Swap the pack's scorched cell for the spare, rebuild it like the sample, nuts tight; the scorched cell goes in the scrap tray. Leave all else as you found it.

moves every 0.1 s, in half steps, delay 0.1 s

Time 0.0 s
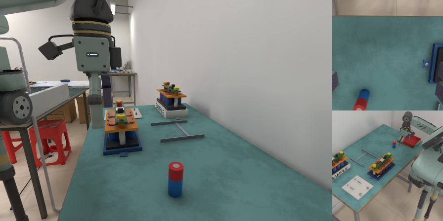C517 R465531332500600500471500596120e393503288

hold
R500498511501488496500
R501494528504468490500
R502490547508448483500e506518494
R503486558512434481500e500512494
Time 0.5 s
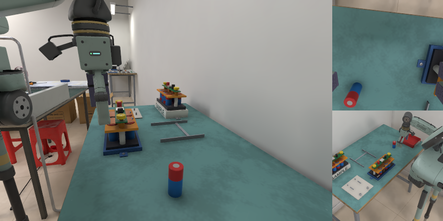C517 R465530336505600503456500590120e394505288

R501484562515428481500e513524493
R501484565519428483500e518530493
R503488561520434485500e518524495
R501488551518442490500e525522499
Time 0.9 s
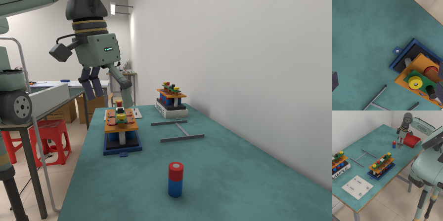C517 R466527349513597519417500556120e396509286

R501492534514462494500e525524499
R502496516507484498500
hold
R497500500500500500500
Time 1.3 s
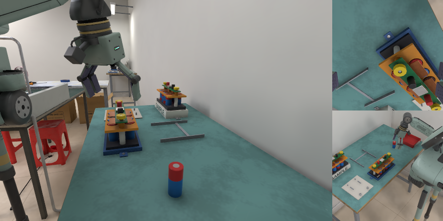C517 R466525355511595529407500536120e400513286

hold
R500500500500500500460
R502500504494526503460
R500502511487568507460e469430518
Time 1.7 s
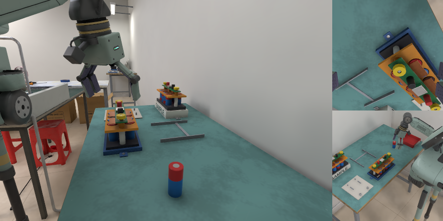C517 R466526355511595529407500537119e400513286

R499502516483596512460e484424526
R499502516485604516460e532462525
R500504517489606517460e560488524
R500504517493604519460e568500524
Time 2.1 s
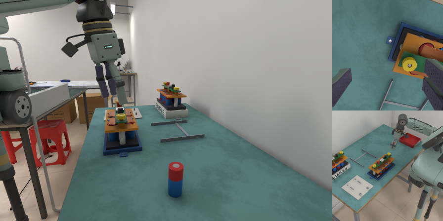C517 R466526359514599509451499587089e400502291

R496502518496606521460e563496527
R498502520500606523465e551496524
R498502520502606516500e540500519
R498502520502606507500e524500512
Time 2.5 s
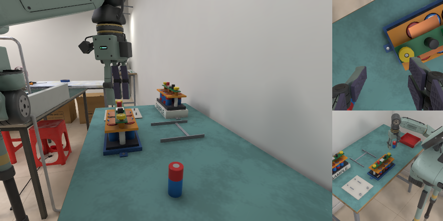C517 R465527363502600500526499597052e412501296

R499502518500604503500e514498508
R499502518500606500500e509496508
R499502518500606500500e510498507
R498502520500604500500e509494508
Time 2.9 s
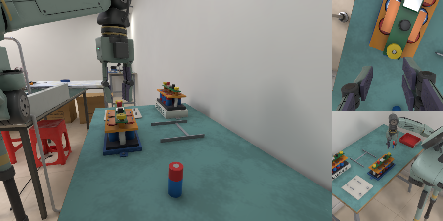C517 R465527367500600500586500551040e416500298

R499502521500590500500e510496507
R499502521501572499500e510498507
R499502516501544499500e509500505
Re506502503
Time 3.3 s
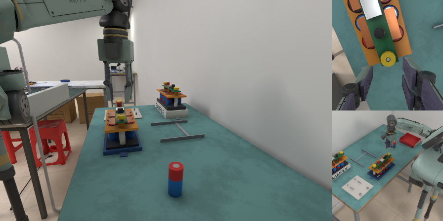C517 R465527371500600500600500494040e419499300

hold
hold
R500500500500500500500
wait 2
R501514499500504500500
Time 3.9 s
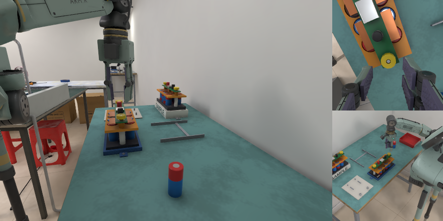C517 R464528371500600500600500491040e419499300

R501530499500510500500
R501542499500512500500
R501542499500512500500
R501542499500510500500
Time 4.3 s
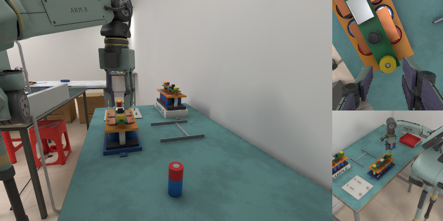C517 R465534371500600500599500484040e419501299

R500536500500506500500
R500528500
R501518499
R500510500
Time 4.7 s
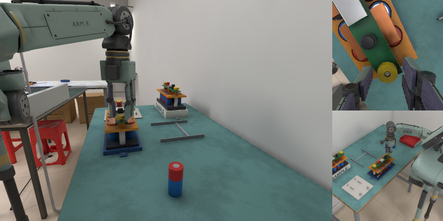C517 R465541371500600500598500480040e419504298

R500504500
hold
R500500500500502500470
hold
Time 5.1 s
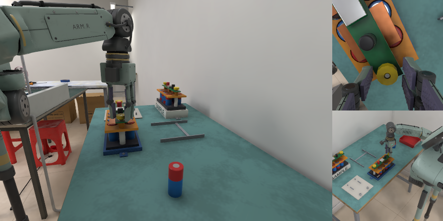C517 R465542371500600500598500480040e419505297

hold
hold
hold
hold
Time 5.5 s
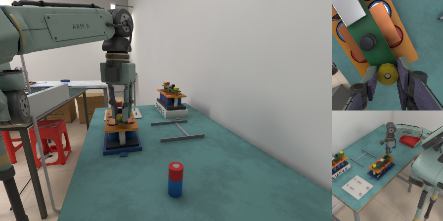C517 R465542371500600500598500480026e419504297

hold
hold
hold
hold
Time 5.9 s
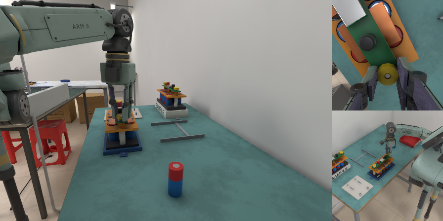C517 R465542371500600500598500479025e419504297

R501500499500450500500e496496499
R501500499500402500500e510516498
R500500500501382501500e514524497
R500500500501378501500e513520498
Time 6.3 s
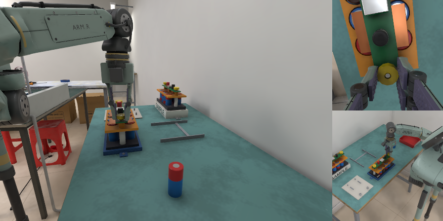C517 R465542371500600500597500524025e419505297

R500500500500380500500e508512500
R500500500500380500500e501500501
R500500500500380500500e501500501
R500500500500380500500e500500500
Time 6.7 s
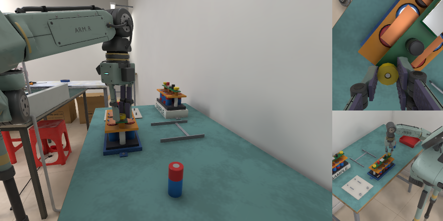C517 R465542371500600500544500590025e421508297

R500500500500378500500e501500501
R500500500500378500500e499496501
R500500500500380500500e500500500
R500500500500380500500e500500500
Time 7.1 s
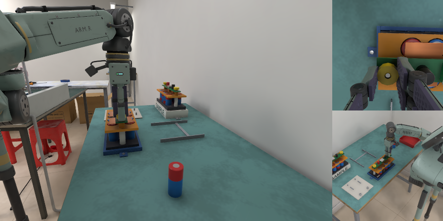C517 R465542371500600500458500591025e421508297

R500500500500380500500e500500500
R500500500500382500500e497496500
R499500499500382500500e500500500
R499500499500380500500e500500500
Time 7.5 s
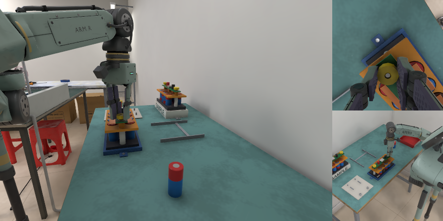C517 R465542371500600500404500527025e421508297

R499500499500378500500e500502500
R500500500500380500500e497498500
R500498500500380500500e500500500
R501498499500382500500e500500500
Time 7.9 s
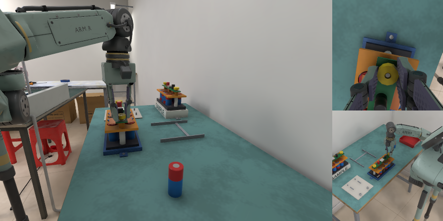C517 R465542371500600500418500443025e421508297

R501498499500380500500e501502499
R501498499500380500500e499498499
R500498500500382500500e500500500
R500498500500380500500e506508500
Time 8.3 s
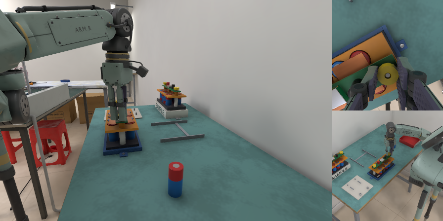C517 R465542371500600500491500400025e421508297

R500498500500380500500e506508500
R500498500500388500500e508512500
R500500500500430500500
R500500500500474500500
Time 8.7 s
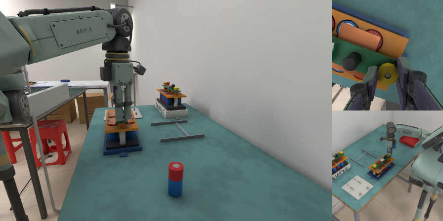C517 R465542371500600500567500426025e422510297

hold
hold
R500500500500548500510e480470500
R500500500500598500509
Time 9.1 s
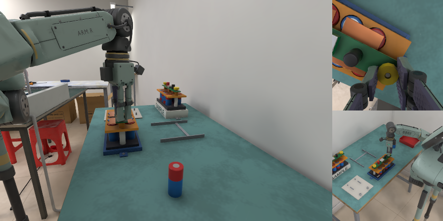C517 R465542371500600500568500427025e423511297

R500498500500620500500e459440505
R500498500500618500500e476464505
R500500500500620500500e494492500
R501500499500618500500e501504499
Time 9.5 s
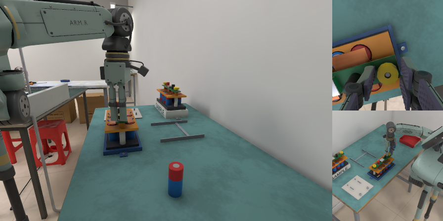C517 R465542371500600500490500401034e416501298

R501500499500622500500e501504499
R500500500500620500500e497496500
R499500501500620500500e500498500
R500500500500620500500e504506498
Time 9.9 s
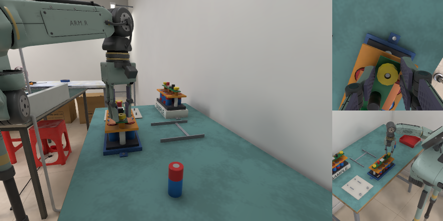C517 R465542371500600500417500445034e416501298

R500500500500620500500e503504500
R500500500500620500500e500500500
R500500500500618500500e499498501
R500500500500622500500e500500500
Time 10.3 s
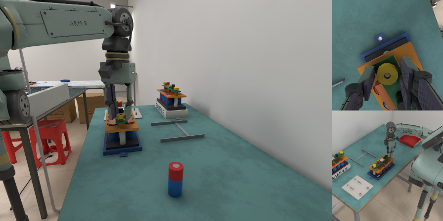C517 R465542371500600500404500528034e417502297

R500500500500620500500e504504501
R500500500500618500500e501500501
R500500500500620500500e499498501
R500500500500620500500e500500500
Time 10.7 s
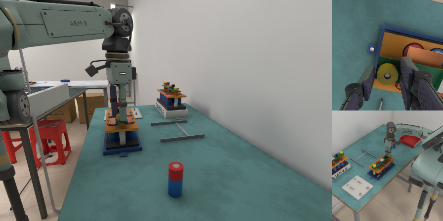C517 R465542371500600500461500592034e417502297

R500500500500620500500e503502500
R500500500500620500500e504506498
R500500500500620500500e499498501
R500500500500620500500e496494502
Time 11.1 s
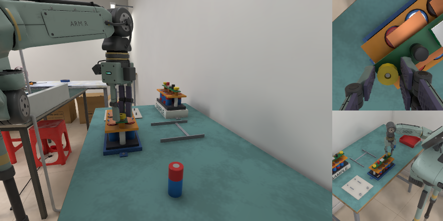C517 R465542371500600500545500589034e417502297

R500500500500622500500e497496500
R500500500500618500500e501504499
R500500500500620500500e497498500
R500500500500604500486e500500500
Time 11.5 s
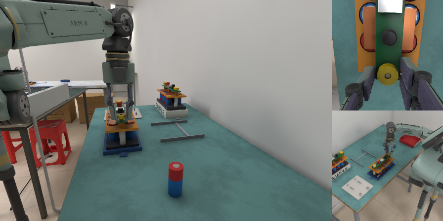C517 R465542371500600500597500523034e417502298

R500500500500524500500
R500500500500436500500
R500500500500388500500e525538497
R500500500500380500500e506508500
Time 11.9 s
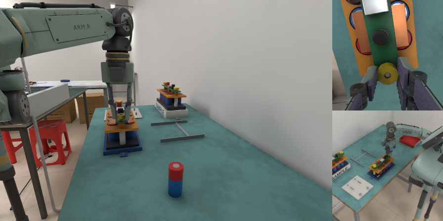C517 R465542371500600500597500523025e420506297

R500500500500378500500e500500500
R500500500500378500500e506508500
R500500500500380500500e503506500
R500500500500378500500e497496500
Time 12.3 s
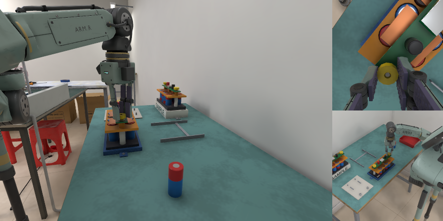C517 R465541371500600500544500590025e421508297

R500500500500378500500e497496500
R500500500499380501500e499494501
R500500500499380501500e501500501
R499500499500378500500e499498501
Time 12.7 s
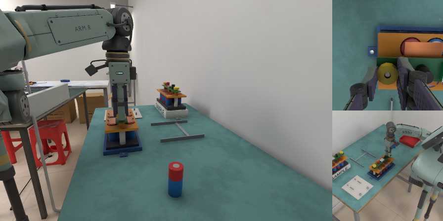C517 R465541371500600500458500591025e421508297

R499500499500380500500e500500500
R499500499500378500500e500500500
R500500500500382500500e503502500
R500500500500380500500e499496501
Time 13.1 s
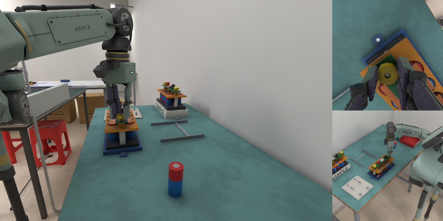C517 R465541371500600500403500526025e421508297

R500500500500378500500e500500500
R500500500500380500500e500500500
R500500500500380500500e503504500
R500500500500380500500e499498501
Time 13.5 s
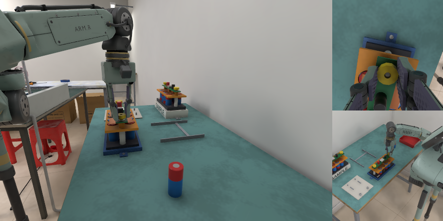C517 R465541371500600500418500442025e421508297

R500500500500378500500e500500500
R500500500500380500500e500500500
R500500500500378500500e503502500
R500500500500382500500e500500500
